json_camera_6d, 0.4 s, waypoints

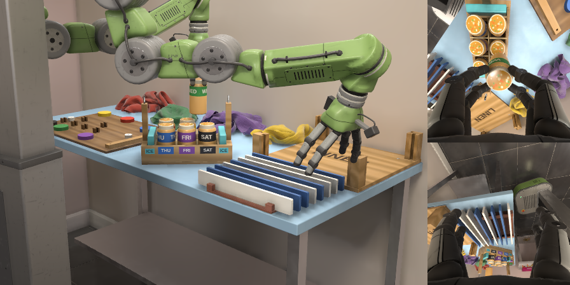R 254 37 1246, -21 83 52, -80 16 -58, 126, tips 18 -74 147, 18 74 147, -18 74 147, -18 -74 147. L -48 -197 1756, -1 96 26, -2 -26 96, 31, tips 19 23 146, 18 -24 147, -18 -23 147, -18 25 147. Base. Camera 532, 0 -96 -27
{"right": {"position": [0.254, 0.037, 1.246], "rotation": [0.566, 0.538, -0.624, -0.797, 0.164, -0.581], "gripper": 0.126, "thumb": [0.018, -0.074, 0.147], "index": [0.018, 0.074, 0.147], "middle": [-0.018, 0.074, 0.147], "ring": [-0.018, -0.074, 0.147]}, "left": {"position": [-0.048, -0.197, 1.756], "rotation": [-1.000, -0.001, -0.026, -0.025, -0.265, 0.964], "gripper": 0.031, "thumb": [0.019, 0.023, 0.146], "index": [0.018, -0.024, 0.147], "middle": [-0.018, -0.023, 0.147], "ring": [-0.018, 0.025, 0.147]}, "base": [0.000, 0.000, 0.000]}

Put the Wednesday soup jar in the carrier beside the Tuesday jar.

{"right": {"position": [0.254, 0.037, 1.246], "rotation": [0.566, 0.538, -0.624, -0.797, 0.164, -0.581], "gripper": 0.126, "thumb": [0.018, -0.074, 0.147], "index": [0.018, 0.074, 0.147], "middle": [-0.018, 0.074, 0.147], "ring": [-0.018, -0.074, 0.147]}, "left": {"position": [-0.023, -0.158, 1.763], "rotation": [-0.999, 0.005, -0.034, -0.034, -0.271, 0.962], "gripper": 0.016, "thumb": [0.018, -0.004, 0.133], "index": [0.018, 0.018, 0.124], "middle": [-0.018, 0.017, 0.125], "ring": [-0.018, -0.016, 0.125]}, "base": [0.000, 0.000, 0.000]}
